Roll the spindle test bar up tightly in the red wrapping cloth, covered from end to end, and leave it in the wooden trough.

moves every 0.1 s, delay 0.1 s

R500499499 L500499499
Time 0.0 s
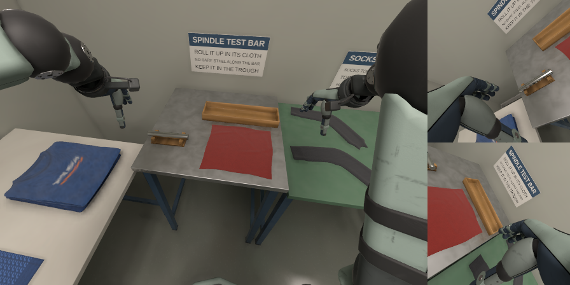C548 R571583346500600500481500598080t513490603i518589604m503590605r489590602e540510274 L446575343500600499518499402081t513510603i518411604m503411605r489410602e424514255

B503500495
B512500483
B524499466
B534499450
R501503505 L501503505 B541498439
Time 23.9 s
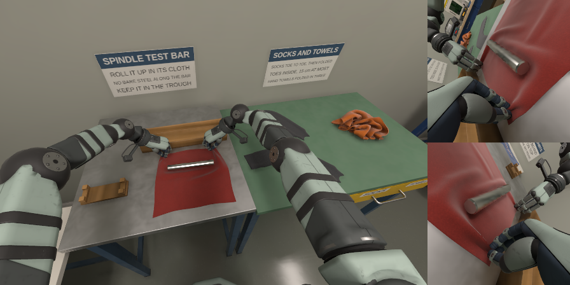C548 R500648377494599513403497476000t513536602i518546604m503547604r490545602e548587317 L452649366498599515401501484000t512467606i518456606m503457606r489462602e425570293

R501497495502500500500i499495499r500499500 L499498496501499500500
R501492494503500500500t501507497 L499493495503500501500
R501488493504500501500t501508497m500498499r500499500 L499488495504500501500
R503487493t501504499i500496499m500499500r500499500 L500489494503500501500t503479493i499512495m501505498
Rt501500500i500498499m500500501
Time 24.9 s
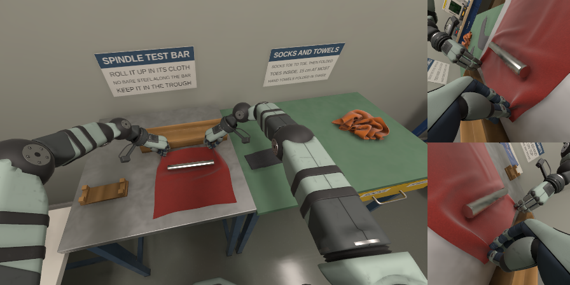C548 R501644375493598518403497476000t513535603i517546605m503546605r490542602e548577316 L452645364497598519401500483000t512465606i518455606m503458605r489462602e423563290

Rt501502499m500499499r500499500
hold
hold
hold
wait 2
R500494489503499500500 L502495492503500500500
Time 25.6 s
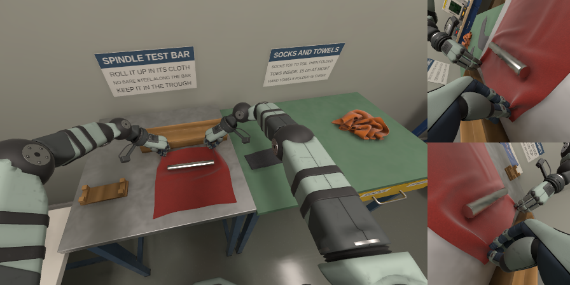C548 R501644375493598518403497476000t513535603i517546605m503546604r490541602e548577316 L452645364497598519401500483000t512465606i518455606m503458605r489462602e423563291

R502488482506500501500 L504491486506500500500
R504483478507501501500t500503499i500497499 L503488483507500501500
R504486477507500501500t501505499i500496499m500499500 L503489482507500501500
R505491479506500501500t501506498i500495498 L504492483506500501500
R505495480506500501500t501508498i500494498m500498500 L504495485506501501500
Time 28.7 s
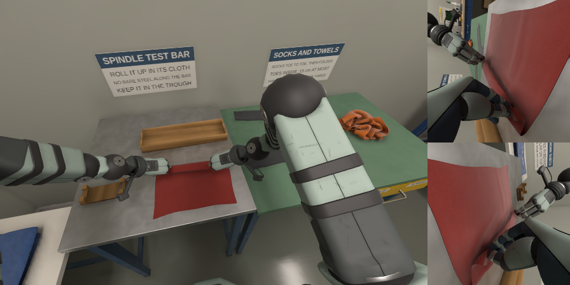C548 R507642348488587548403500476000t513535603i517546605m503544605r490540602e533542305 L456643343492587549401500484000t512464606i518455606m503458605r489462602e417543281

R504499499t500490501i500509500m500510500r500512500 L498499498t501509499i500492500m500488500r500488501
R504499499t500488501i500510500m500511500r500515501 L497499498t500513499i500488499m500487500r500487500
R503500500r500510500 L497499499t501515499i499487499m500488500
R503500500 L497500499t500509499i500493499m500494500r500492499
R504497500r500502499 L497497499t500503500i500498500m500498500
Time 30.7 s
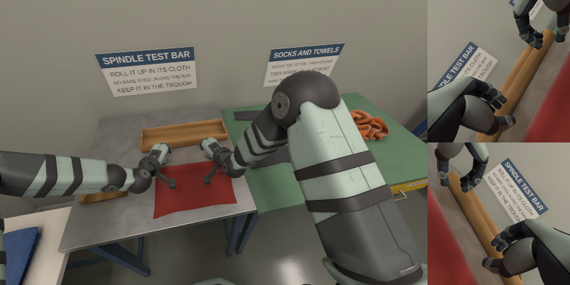C548 R493637362478587545457451575021t513522605i517556605m503557605r489557602e537542306 L460638356502587549489549414022t513478605i518443605m503443605r489443602e412556283

L501499500
hold
hold
R500499500
R500499501 L500499501 B499500500
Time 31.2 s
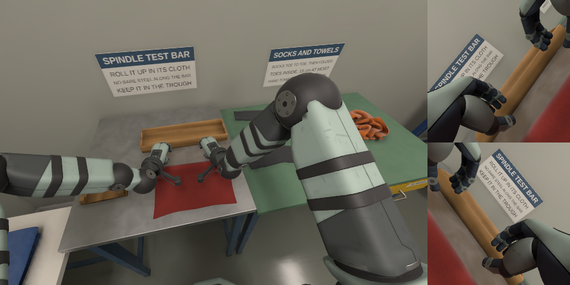C548 R493637363478587545463450578021t513522605i517556605m503557605r489557602e539543308 L460638357502587550496550413022t513478605i518443605m503443605r489443602e411559284

R500499502 L500499502 B497500500
R500500503 L500499503 B496499500
R500499503 L500499504 B494499501
R500499505 L499499506 B493499501
R499499507 L499499507 B492499501
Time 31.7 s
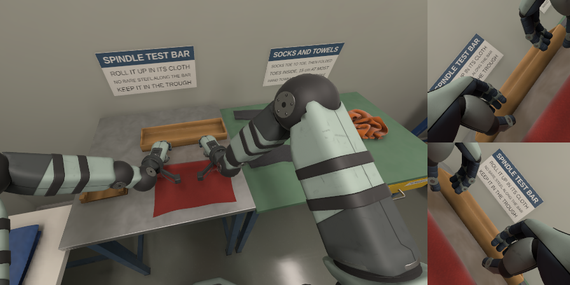C548 R492637365478587545463450578021t513522605i517556605m503557605r489557602e539544308 L460638359502587550496550413022t513478605i518443605m503443605r489443602e412559285

R498500508 L498499508 B491499501
R498500510 L498499509 B489499501
R498499510500501500500 L498499511 B488499501
R498498511 L499499511501501500500 B487498501
R498499512 L498499512 B486498501
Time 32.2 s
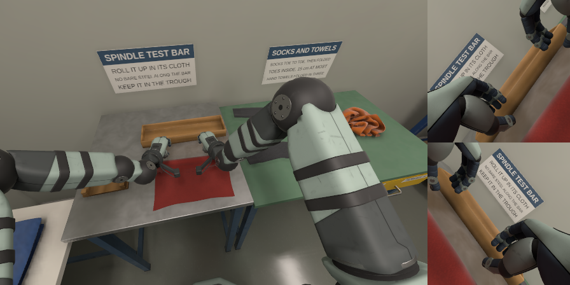C548 R491637370479587545464450579021t513522605i517556605m503557605r489557602e538545309 L459638364502587550496550413022t513478605i518443605m503443605r489443602e413560286

R498500513 L497499514 B485498501
R498499514 L497499515 B485498501
R498499514 L497499514 B484498502
R498499515 L497499515 B484498502
R497499515500501500500 L497499515500501500500 B483498501
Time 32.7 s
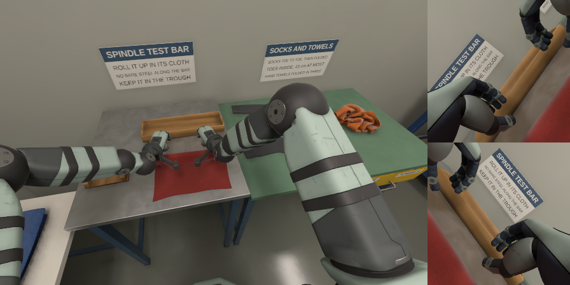C548 R490637378479587545464450579021t513522605i517556605m503557605r489557602e537548310 L457638372502586550495550414022t513478605i518443605m503443605r489443602e415561288

R497498515 L497498515 B483498501
R498499515 L497499515 B483498502
R498500515 L498499515 B483498502
R498499515 L498499515 B484498501
R498499514 L497499515 B484498501
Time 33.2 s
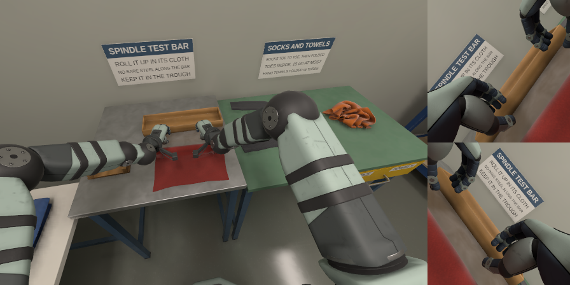C548 R488637387479587545464450579021t513522605i517556605m503557605r489557602e536553312 L455638381503587550495550414022t513478605i518443605m503443605r489443602e419564290

R498499514 L497499515 B484498502
R498499514501501500500 L497499514 B485498502
R498499512 L498498512500501500500 B486498501
R497499512 L498499513 B486498501
R498499511 L498500511 B487498501
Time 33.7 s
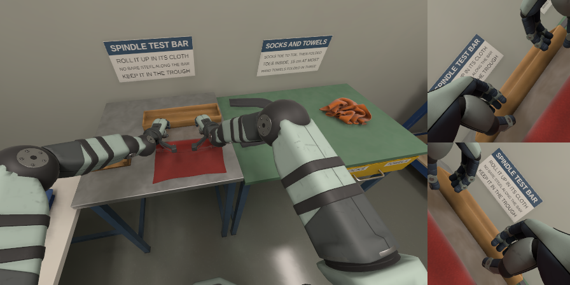C548 R487637395480586546465450579021t513522605i517556605m503557605r489557602e535558313 L454637389503587550494550414022t513478605i518443605m503443605r489443602e422567292

R498498510 L499499510 B488498501
R499499509 L498498509 B489499501
R499499508 L498499508 B491499501
R499499506 L499500506 B492499501
R499500505 L499500506 B493499501
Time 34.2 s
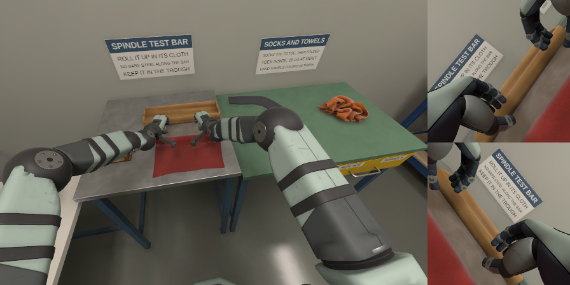C548 R485637401479586546465450579021t513522605i517556605m503557605r489557602e534563313 L453638395503587550494550414022t513478605i518443605m503443605r489443602e426570293

R501499504 L499499504 B494499500
R501499503500501500500 L500498502 B496499500
L500499501
hold
hold
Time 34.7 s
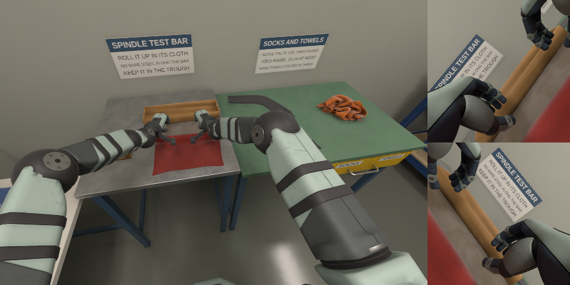C548 R485637403480587546466450579021t513522605i517556605m503557605r489557602e534565313 L452638397503587550494550414022t513478605i518443605m503443605r489443602e427572294

R500499499
R500498498 L501498498
hold
hold
hold
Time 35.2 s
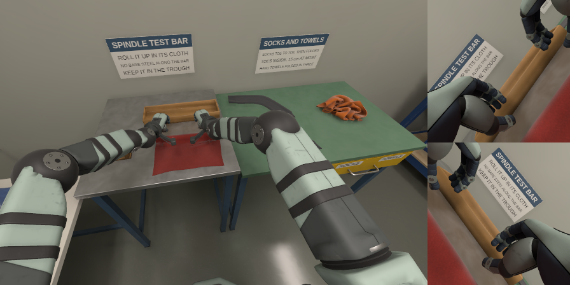C548 R485637403480586546466450579021t513522605i517556605m503557605r489557602e534565313 L452638397503587550494550414022t513478605i518443605m503443605r489443602e428572294

hold
Lt510495500i500491501m500497501
Lt531481494i501474499m500485503r500490502
Lt542465482i503454490m500458500r498469500
Lt533453468i504449478m500437484r497448489
Lt506450462i503463478r497450481
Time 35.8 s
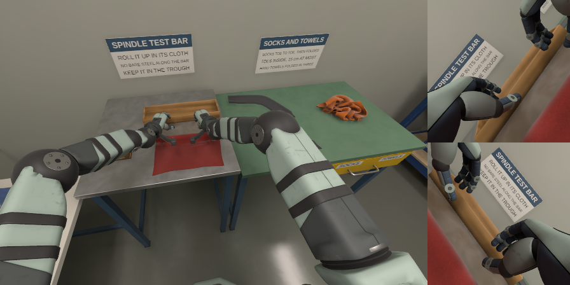C548 R485637403480587546466450579021t513522605i517556605m503557605r489557602e534565313 L452638397503587550494550414031t550456596i520409602m503416609r488423604e428572293

Lt493465472i502482486m501470481r498469483
Lt492484486i501493493r499487490
Lt492495498i501496497m500494494r499493493
Ri500501500 Lt495498500
Rt510504500i501509501m500503501 Li500499499m500498498
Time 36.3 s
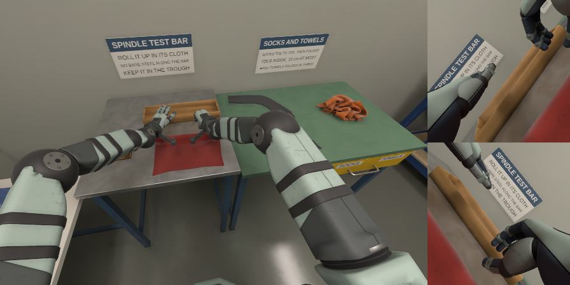C548 R485637403480587546466450579021t513522605i517556605m503557605r489557602e534565313 L452638397503587550494550414026t549414563i523380582m504372587r485380584e428572293

Rt531518494i502525500m500514503r500509502 Lt498499500
Rt542535482i503546490m500542500r498529501 Lt499499500i500500499
Rt533547468i504551479m500563485r497552489 Li500500499
Rt506550462i503537479m501551482r497551481
Rt493535472i502518486m501530481r498535480 Lt501500500
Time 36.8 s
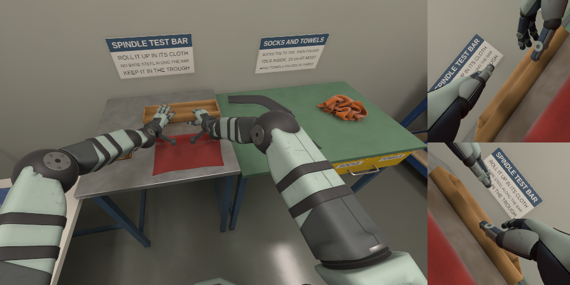C548 R485637403480587546466450579035t558560583i521607594m503609602r487596600e534565313 L452638397503587550494550414025t546413563i523380581m504371586r485378582e428572293

Rt489519484m500511489
Rt494506495i501504495m500506494r499506494
R500501498t496501501m500503497 L501501498
R498514498t498500502 L502514498t499499500
R495529498i500501499r500501499 L503529499
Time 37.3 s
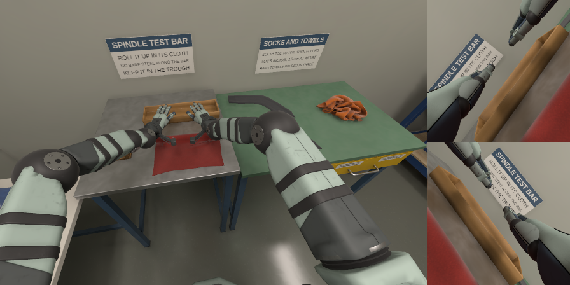C548 R485638403480586546466450579025t547587563i523620582m504629586r485621582e534565313 L452638397503587550494550414025t548413563i523380581m504371586r485378582e428572294

R495535498t500501499 L503535499
R496532498 L501533499
R499523498 L501523499
R500515497 L501515498
R500508498t501500500 L501508498
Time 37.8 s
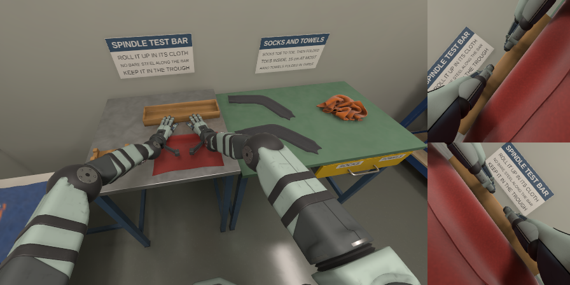C548 R483654402480587546466450580024t547587562i523621581m504629586r485622582e531580312 L454654397504587550494550414025t547413563i523380581m504371586r485378582e433585294

R500505498 L500505497
R501503499 L500503498
R501503499 L500503498
R501503498t499500500 L501503499
R501504497t498500501 L501504497
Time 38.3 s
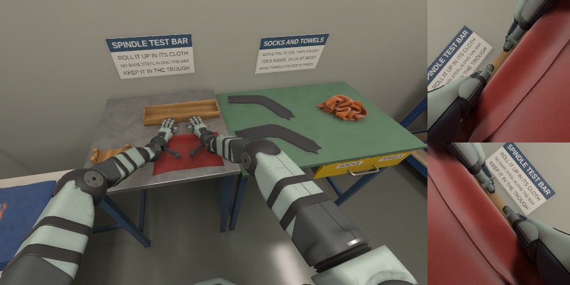C548 R482656403480586546466450579025t548587562i523621581m504629586r485622582e531584312 L453657398504586550494550414025t547413563i523380581m504371586r485378582e434589294

R503504490 L502504490
R504505481 L504504481
R505506475t498500500 L505505475
R505506473t501500500 L504505474
R504506474t500500499 L504505475
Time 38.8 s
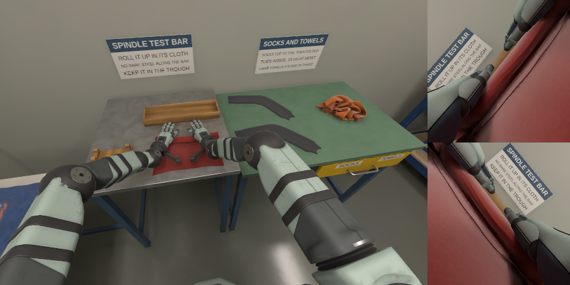C548 R484657396479586546466449579024t545588563i523621581m504629586r485622582e531579314 L455658391504586550494550414024t546412562i523380581m504371586r485378582e430585295

R504505475t502499500 L504504476
R505505475 L505505475t501501501
R506506474 L505505474499501501500
R506507474t503498502 L504506474t502502502
R505507474t502498503 L504507475t503502502
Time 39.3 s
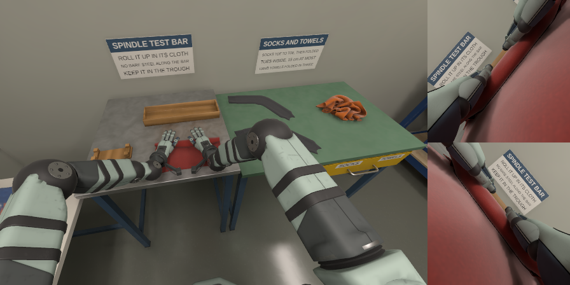C548 R486657383479586546466449579023t545588560i523621581m504629586r485622582e532570314 L457658378504586550494551414023t545411561i523380581m504371586r485378582e424578293

R505507475t501498503 L504507475t503502503
R505507475499499498500t500498504 L505507475
R505505475 L505506475
R505504475t500498504 L504504475t502503504
R504503475t501499502 L504503475
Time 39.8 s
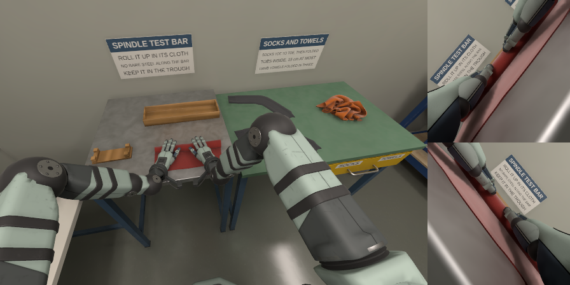C548 R488659370479586546465449579026t546587563i523622579m504629586r485622582e532566313 L459660365504586550494551414025t547413562i523379580m504371585r485378581e421575292

R505504474t501500500i500498503 L505504474t500500501i500501502
R505505473t500501499i500497504r500499501 L505505474t499499499r501502502
R505506475i500496506 L505505475m500502502r501503503
R504506483t499501499i500494507r500498503 L503506483i500504505r501504504
Ri500493508m500497504r500497504 Lt499499499i500505507m501503503
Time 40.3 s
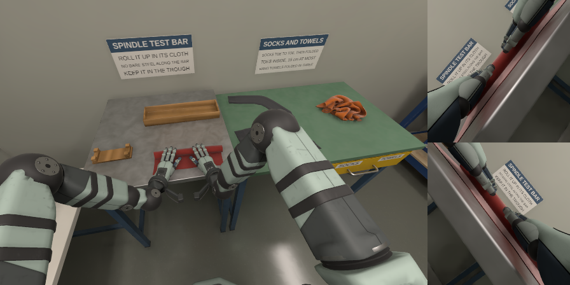C548 R490659359479586548465448578028t547587563i523624576m504631583r485624579e533564314 L461660354504586551494552414028t547413563i522376577m503369583r485376579e421572292

Rt501500499i500492509m500496505 L501505498i500506508m501503504r501504505
Rr500496505 Li501507508m501503504
R501505498t500500499i499492509m500496505r500496505 L501504498i501507509m500504504r501505506
R501498498t499500500i499491510m500495505r500495505 L501498498i501507508m500504504
R501490499r500495505 L501489499i501507508r500505506
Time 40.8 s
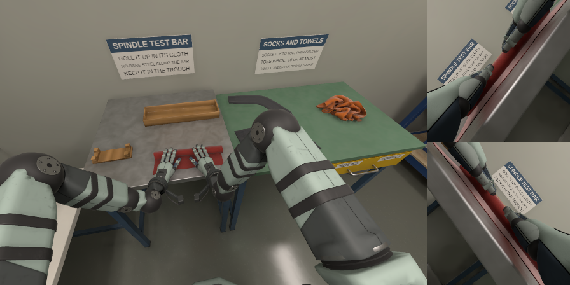C548 R490658359479585548465448578026t547587562i523622579m504630585r485623581e533564314 L461659354504585552494552415026t547413562i522377579m504371585r485378581e421572293

R500484507i499492509 L499483508i501506506
R499482517m500501499r500501499 L497481518i500504504m500499499r500500501
R496485528498500500500i500500499m500503497r500503498 L495485528499500500500i500498498m500498498r500497497
R494491537i500504496r500503497 L494491537499500500500i499496496
R494496542499500499500i501505495 L493495542498500500500i500496496r500499499
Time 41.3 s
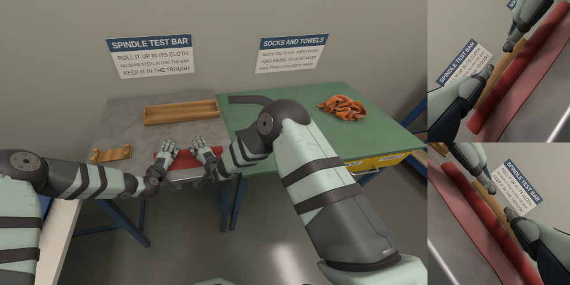C548 R489651367480587545465451580021t546587562i522615587m504628587r485621583e535557312 L460652362504587550493550413023t546413562i523383585m504372586r485380584e418567290

R494498541499500499500i501505495 L494496540i500498497
R497497527499501500500 L496497526e506508503
Lr500500499e501507501
hold
L500498497
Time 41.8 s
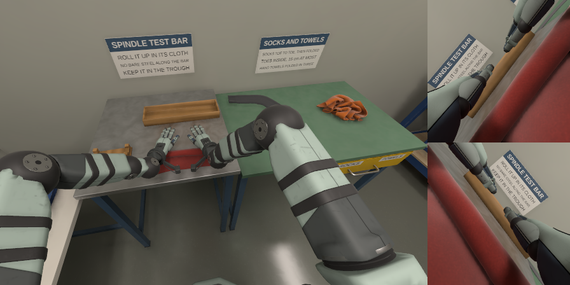C548 R487651380481588543465453581024t546587562i523621581m504628586r485622582e534561312 L457651375504588548493548413024t546413562i523380581m504372586r485380584e421570291

Lr500501500
Lr500497496
R500501500 L501500501
R500501500 L501500501
hold
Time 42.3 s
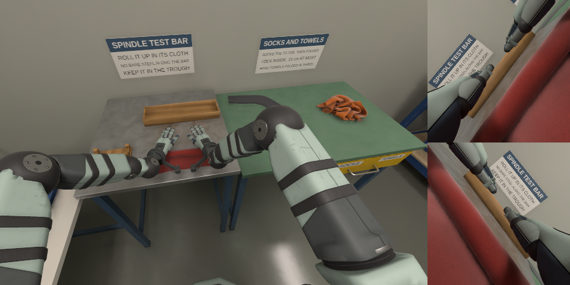C548 R486651380481588544465452581024t546587562i523621581m504628586r485622582e534561312 L457651376504588548493548413024t546413562i523380581m504372586r486381586e421570291

hold
L500500498
R501503499501500500500 L500504498501500500500
R500507499503499501500 L500508498502500500500
R500508499 L500508499
R501506500 L500507499
